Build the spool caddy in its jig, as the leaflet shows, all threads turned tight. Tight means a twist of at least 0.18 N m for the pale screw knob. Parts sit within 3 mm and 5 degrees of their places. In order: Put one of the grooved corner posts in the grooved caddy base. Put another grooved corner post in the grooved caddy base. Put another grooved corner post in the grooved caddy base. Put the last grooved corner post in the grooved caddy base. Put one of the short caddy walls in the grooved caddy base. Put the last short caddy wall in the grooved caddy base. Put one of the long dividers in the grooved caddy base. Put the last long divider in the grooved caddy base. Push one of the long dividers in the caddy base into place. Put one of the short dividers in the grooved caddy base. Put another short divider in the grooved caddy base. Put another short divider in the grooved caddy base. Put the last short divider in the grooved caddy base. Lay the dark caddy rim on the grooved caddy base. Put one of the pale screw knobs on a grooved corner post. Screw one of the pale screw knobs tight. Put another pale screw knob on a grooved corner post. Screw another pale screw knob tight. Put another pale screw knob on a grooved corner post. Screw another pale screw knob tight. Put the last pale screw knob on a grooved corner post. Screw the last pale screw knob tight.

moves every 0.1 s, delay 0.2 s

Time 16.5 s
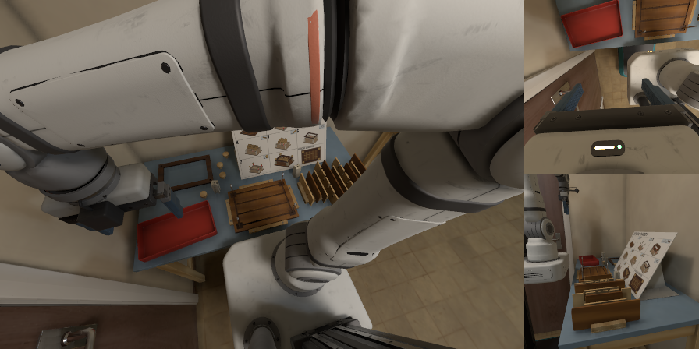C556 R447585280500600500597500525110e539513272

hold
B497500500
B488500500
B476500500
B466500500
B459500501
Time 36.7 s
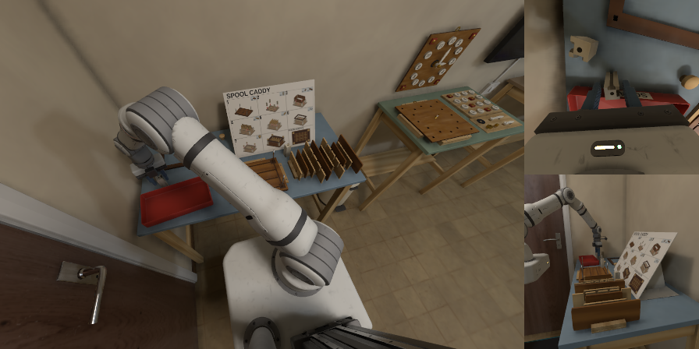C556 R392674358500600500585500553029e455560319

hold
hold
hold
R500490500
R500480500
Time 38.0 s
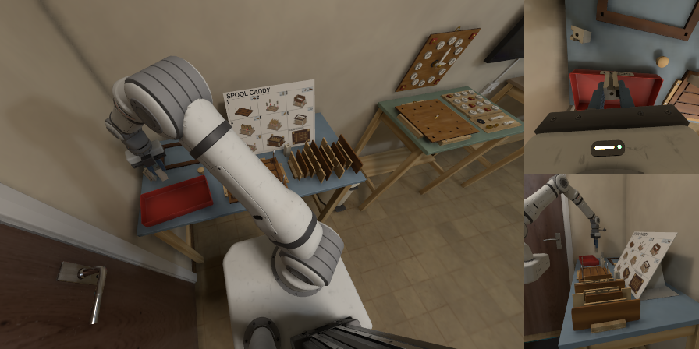C556 R405653355500600500587500549024e469542313

R557490489500506499500
R557490488500507499500
R556490489500507499500
R556490489500507499500
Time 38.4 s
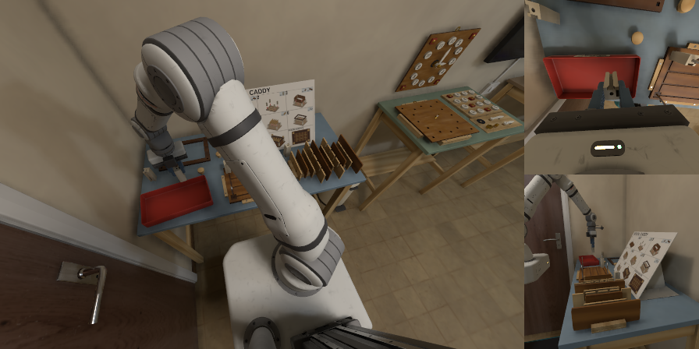C556 R427649351500600499591500541024e483530308

R557490489500506499500
R557490489500506500500
R555490489500506500500
R552490489500506499500
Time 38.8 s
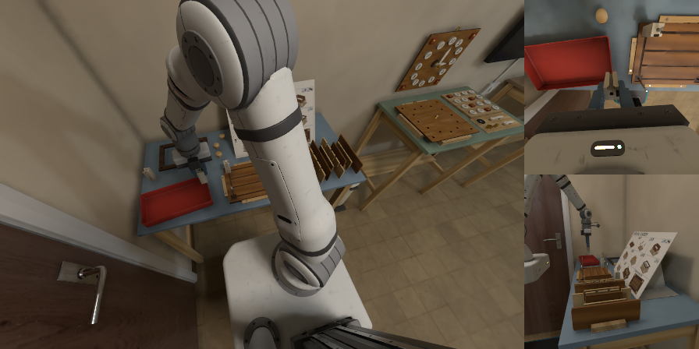C556 R450645346500600500594500533024e498521301

R542493491500505499500
R530496494500504499500
R517502497
R509508499
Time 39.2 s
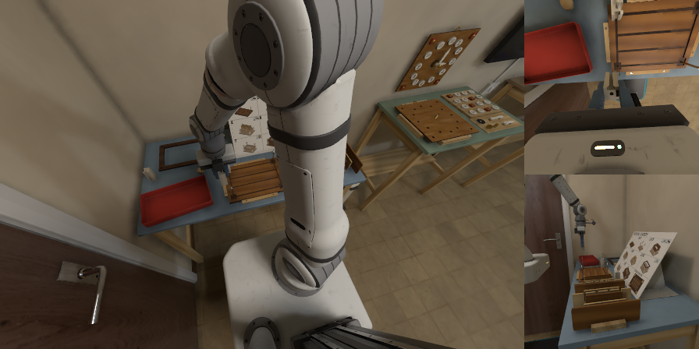C556 R467643343500600500597500526024e509517295

R503510500
R500507501
R499503500
R500501500
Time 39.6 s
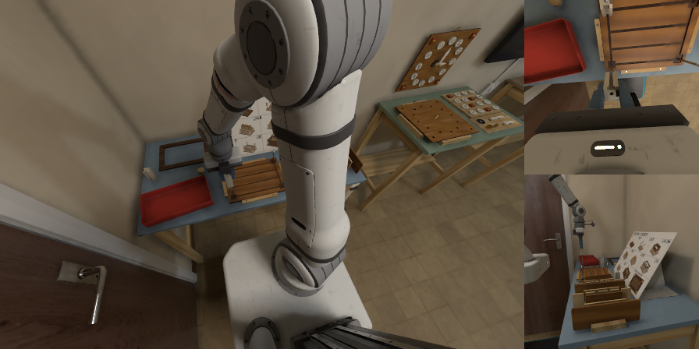C556 R470646342501600500597499526024e509517296

hold
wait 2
R500501500
R501502500
R502504500
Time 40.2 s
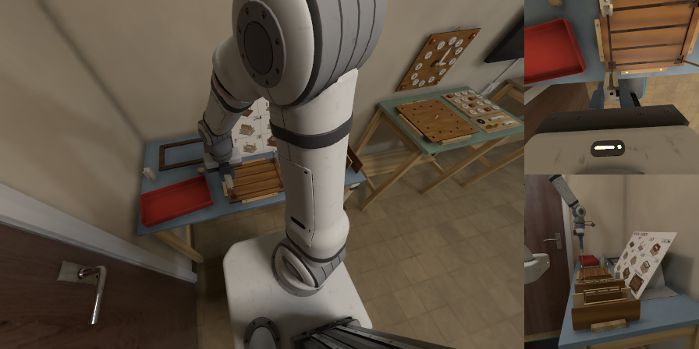C556 R470646343501600500597499526024e509517296

R502505500
R501506500
R500506500
R500506500
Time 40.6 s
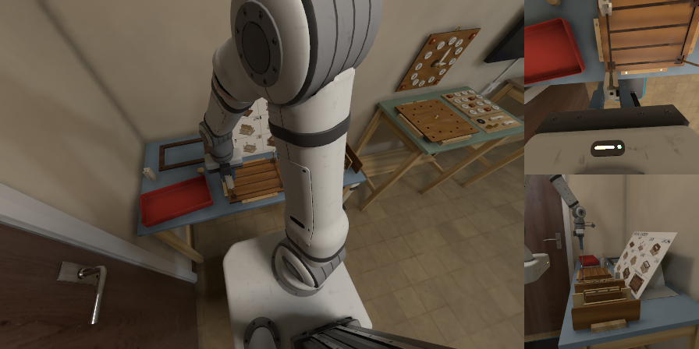C556 R470648343501600500597499526024e508518297

R500506500
R500506500
R500506500
R500506500
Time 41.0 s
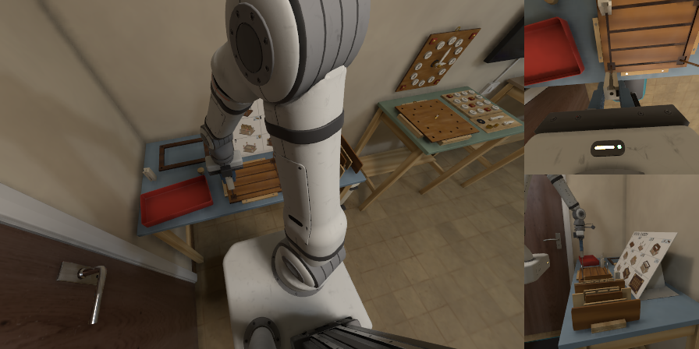C556 R470650343501600500597499526024e506518299

R500506500
R500506500
R500505500
hold
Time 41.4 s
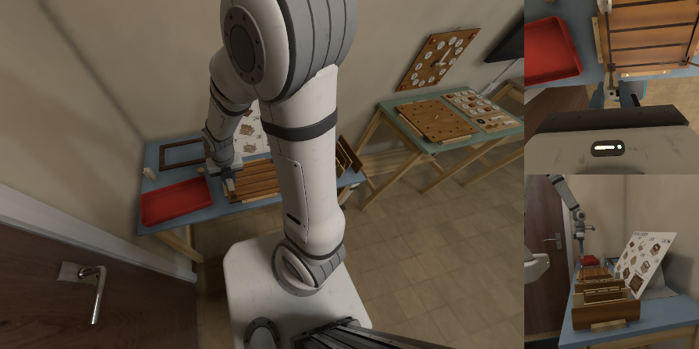C556 R470653343501600500597499526024e505519301

R500501500
hold
hold
R500505499500501501500
R500512499
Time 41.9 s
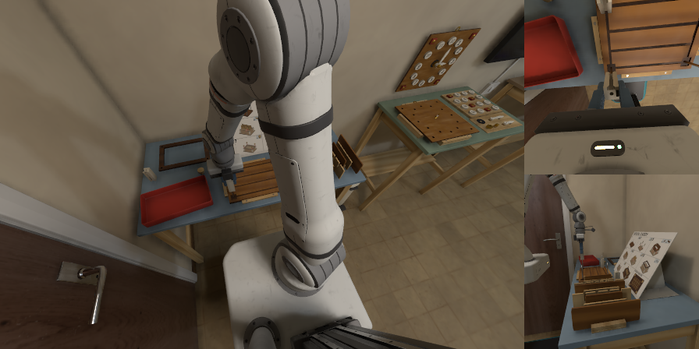C556 R470654343501600500597499526024e504519302

R500521500
R500526500
R500527500
R500524499
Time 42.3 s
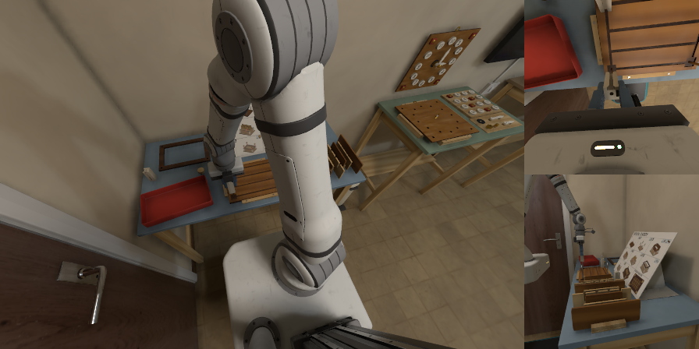C556 R470660342500600500597500525024e500522307

R500518499
R500512500
R500508500
R500505500
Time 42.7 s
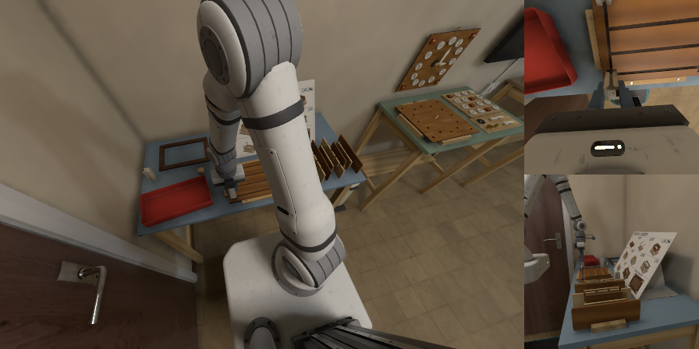C556 R470669342500600500597500525024e496526312

R500504500
R500503500
R500504500
R500506500
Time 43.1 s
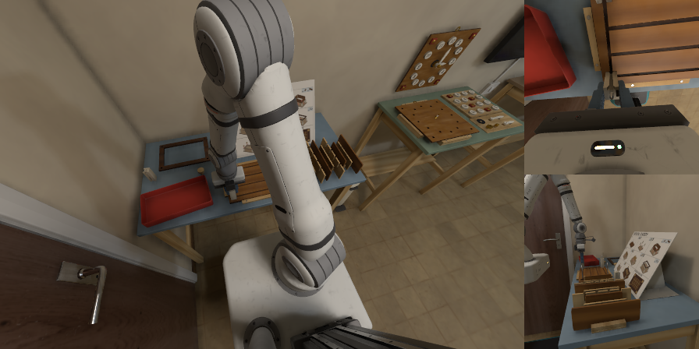C556 R470671342500600500597500525024e494527314

hold
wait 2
R500502500
R500499500
hold
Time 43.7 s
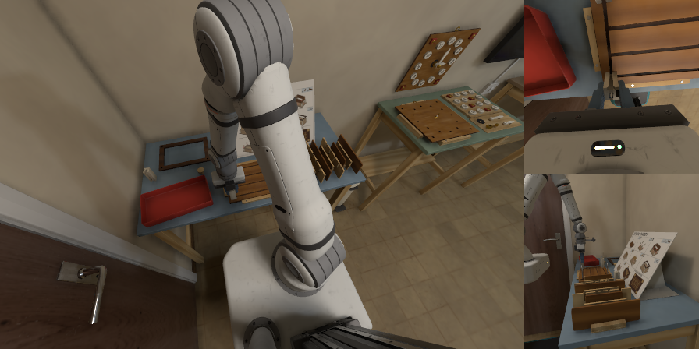C556 R470671343499600500597501525024e494527314

hold
R500500500
R500501500
R500502500
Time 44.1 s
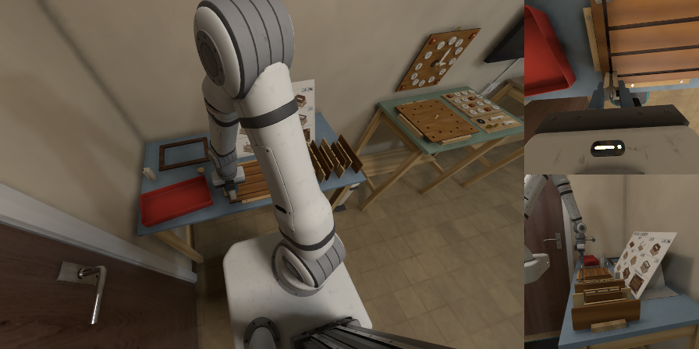C556 R470671342500600500597500525024e495527314

R500503500
R500503500
R500503500
hold
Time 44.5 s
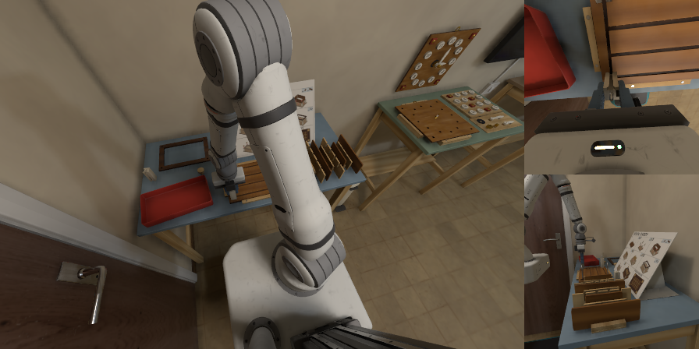C556 R470672342500600500597500525024e494528314

hold
R500500500500500500516
hold
hold
hold
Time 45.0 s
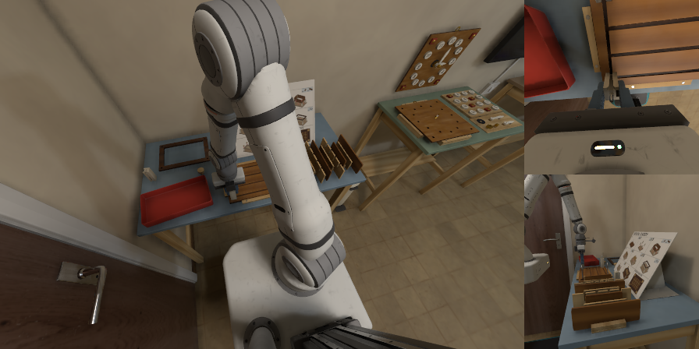C556 R470672342500600500597500525031e494528315

hold
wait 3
R500492499
R500482500
R500470500
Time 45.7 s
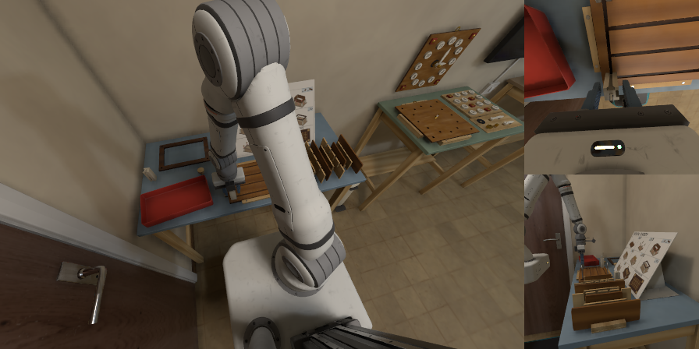C556 R470672342500600500597500525040e494527314

R501463501
R503464503500499500500
R507472506
R513483513
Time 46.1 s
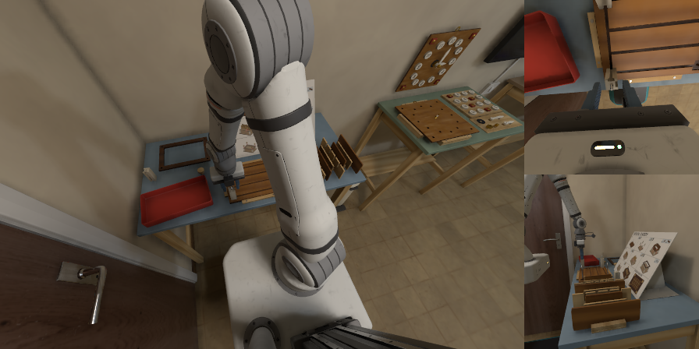C556 R470660343500600500597500525040e502521304

R520492520500499500500
R528498529500497500500
R534501534500497499500
R538503538500497499500
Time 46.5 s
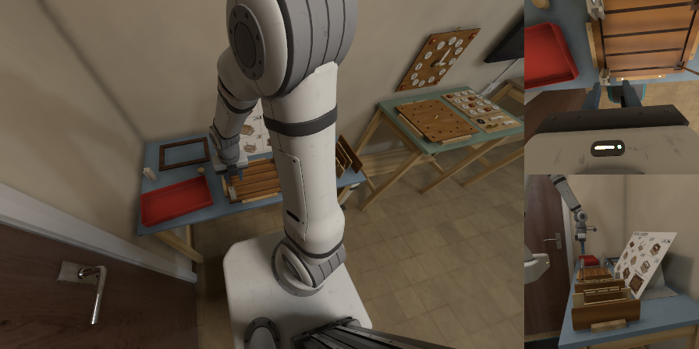C556 R478653350499600500596501527040e508520305

R539503539500497499500
R540502539500497500500
R539502539500497500500
R539502539500497499500
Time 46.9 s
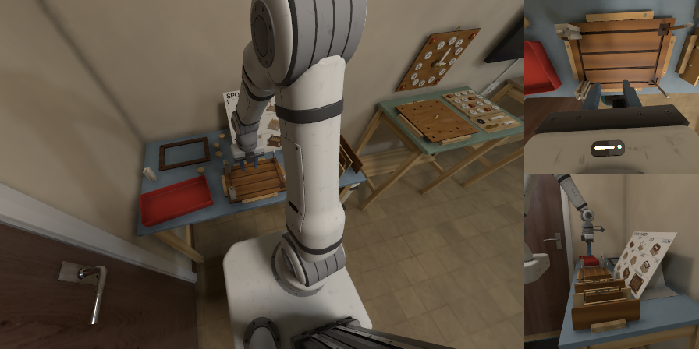C556 R491654364500600499595500531040e513522313

R539502540501497499500
R540502540501496499500
R540502539
R539502539500497499500
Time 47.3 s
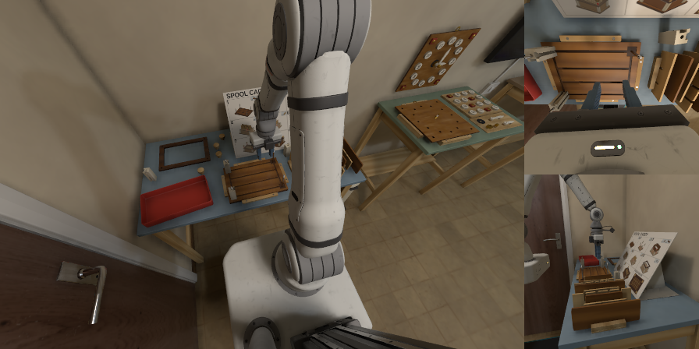C556 R509655382500600499593500536040e520526322

R538502538500497500500
R534502534500497500500
R529502529
R521505521501498499500
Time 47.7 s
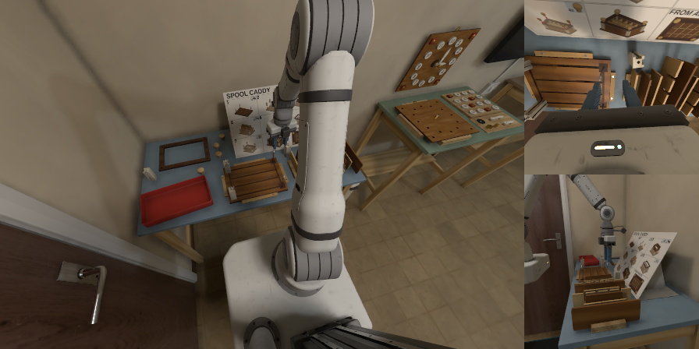C556 R524656397500600499592501540040e526531332

R514510514
R507515506
R502516502
R499513500
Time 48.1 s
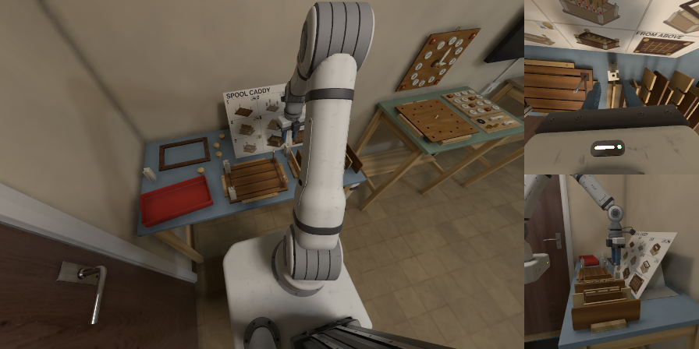C556 R531659403500600499591500541040e529536337

R499508500
hold
hold
hold
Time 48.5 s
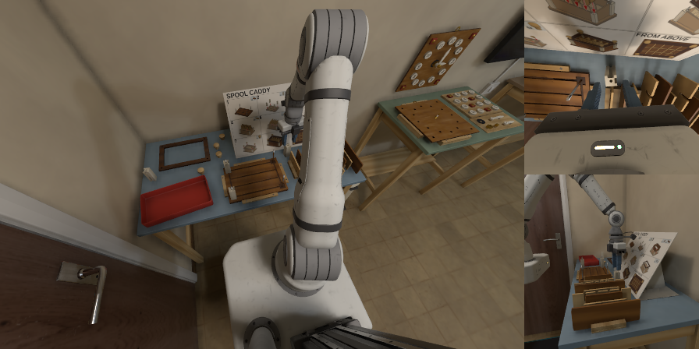C556 R531664403500600499591500541040e529538339

hold
R500506500
R499513500
R499519500499500500500
R499521500
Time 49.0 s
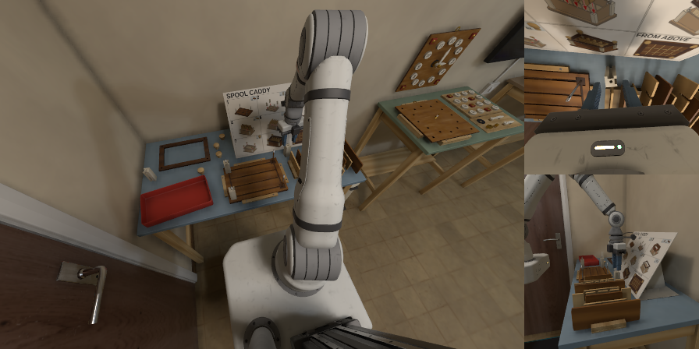C556 R531665403500600500591500541040e529539341

R500519500
R500515499
R500508499
R500503500
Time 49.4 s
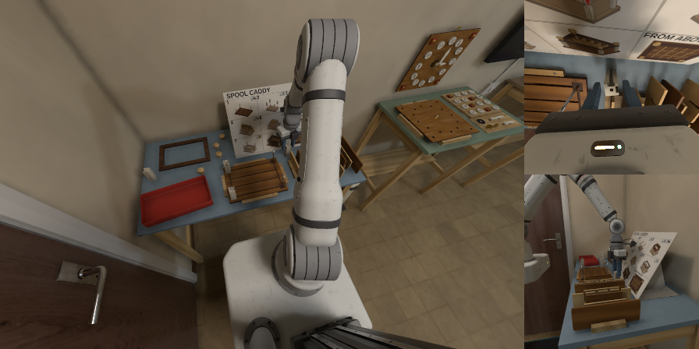C556 R530673403500600499591500541040e529543345

hold
R500500500500500500460
hold
hold
hold
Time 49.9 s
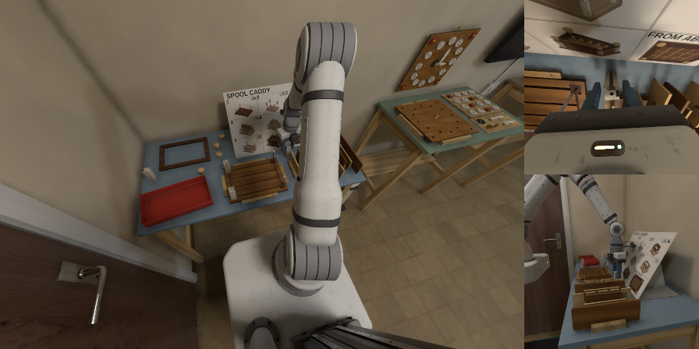C556 R530674403500600499591500541040e529543345

hold
hold
hold
hold
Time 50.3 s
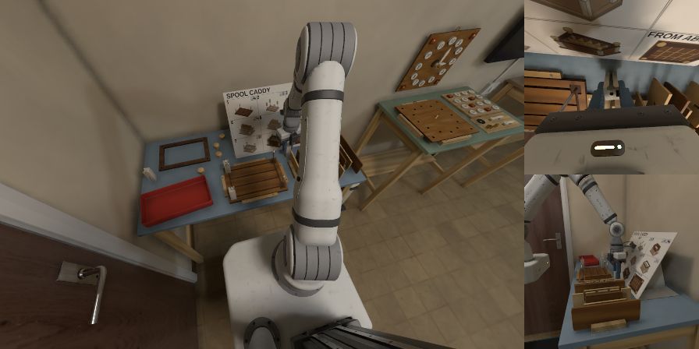C556 R530674403500600499591500541024e529543345

R500490500
R500479500
R500467499
R500462498500499500500
R499462495500495500500
R498468490500491500500
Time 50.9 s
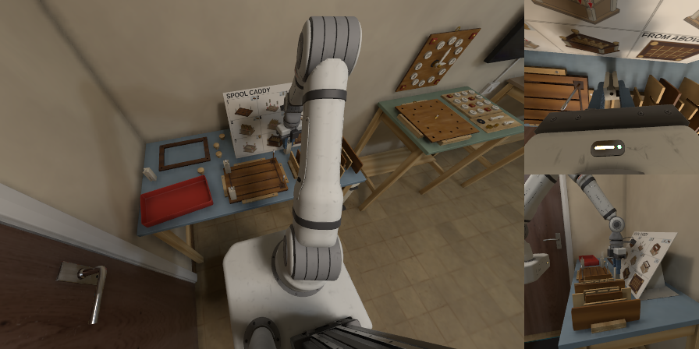C556 R530663403501600499591500542024e529537339

R497479485500487500500
R497488481500484500500
R497493479500482500500
R496493477500481500500
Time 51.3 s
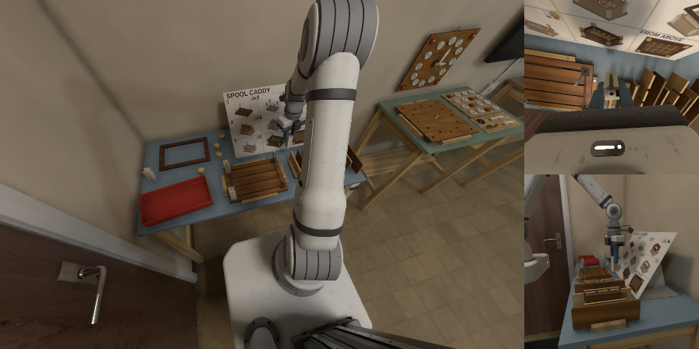C556 R529654398501600499583500556024e529531331

R496493477499480500500
R496493477499480500500
R496494477499480501500
R496493476500480501500
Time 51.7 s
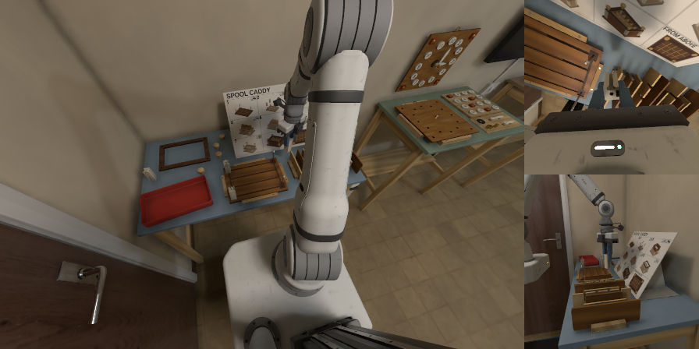C556 R528651388501600499564500577024e528526324

R496493476500480500500
R496493476500480500500
R495493477500480500500
R496493477500480500500
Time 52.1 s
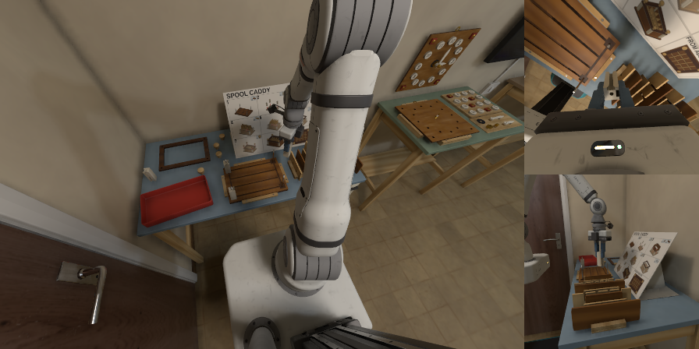C556 R526648379500600499540500592024e527522316

R496493476500480500500
R496493476499480500500
R496493476499480500500
R496494477500480500500
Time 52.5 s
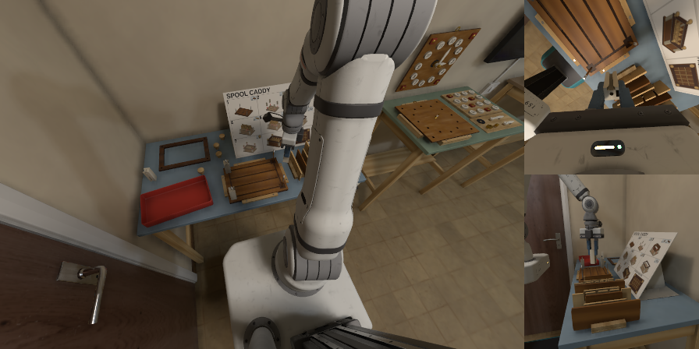C556 R524646369501600499513501599024e526518307

R496494477500481500500
R496494478500482500500
R497494482500485500500
R498497487500489500500
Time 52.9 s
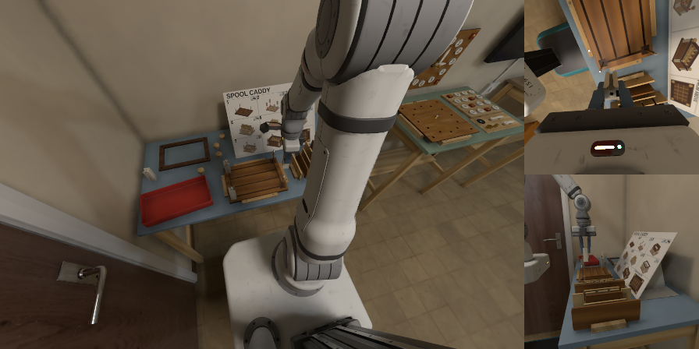C556 R523643361501600500489500599024e526516298

R499503493499493500500
R499509497
R500510499
R500507499
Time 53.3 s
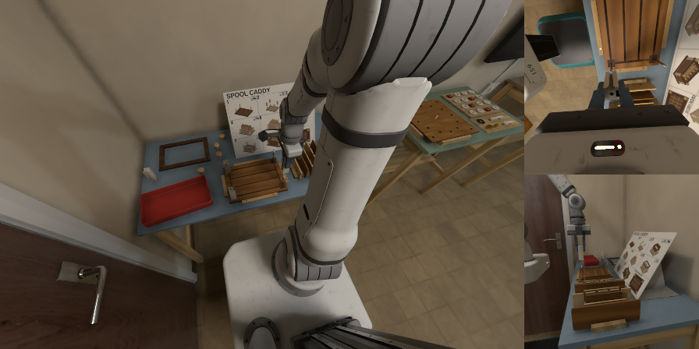C556 R522644356501600499475501597024e526515296

hold
R500501500
hold
hold
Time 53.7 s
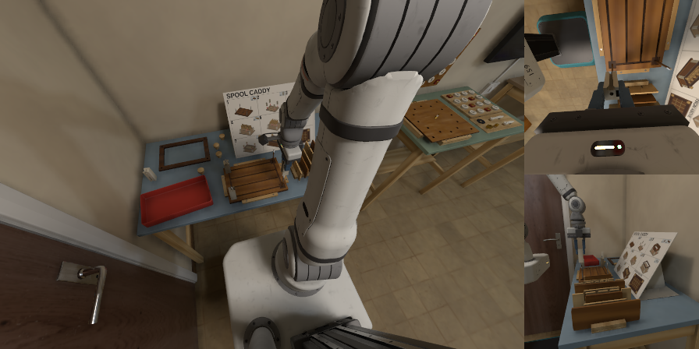C556 R522646356501600499475501597024e526516297

R500501500501500500500
R500503501
R500504501501499500500
R500505501
R500506500
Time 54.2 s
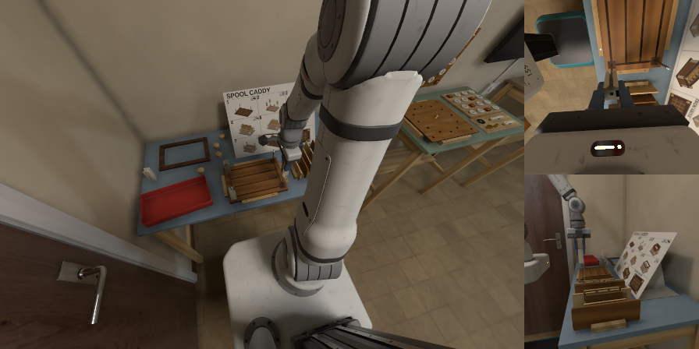C556 R522647356501600500475500597024e526516298

R500506499
R500506499
R500506500
R500506500
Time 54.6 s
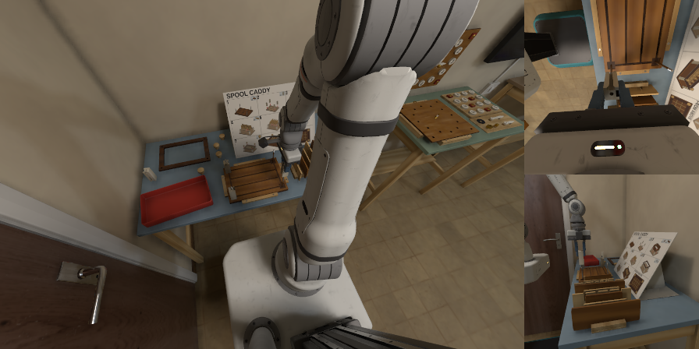C556 R522649356501600500474500597024e526516300

R500506500
R500506500
R500506500
R500506500
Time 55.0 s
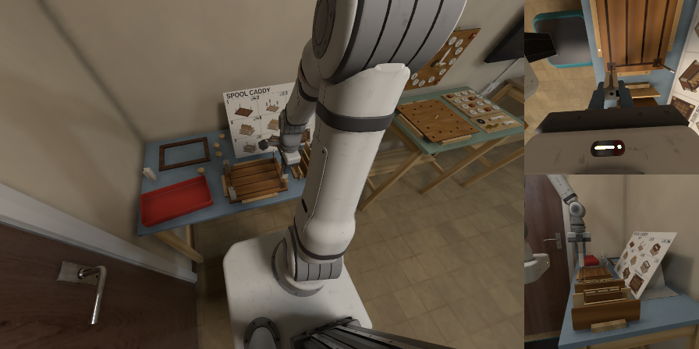C556 R522652356501600500474500597024e525517303

R500506500
R500504500
hold
hold
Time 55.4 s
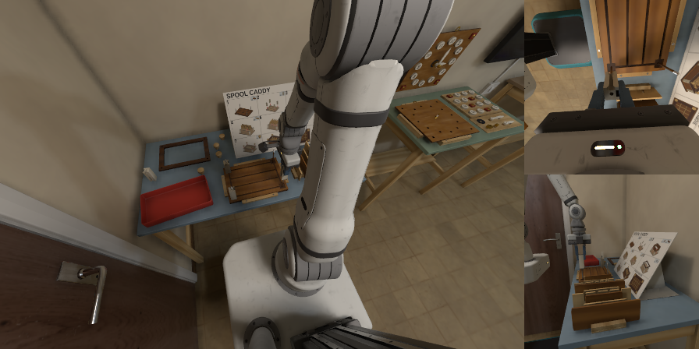C556 R522654356501600500474500597024e525518305

R500501500
R500506500
R500512500
R500520499
R500525500
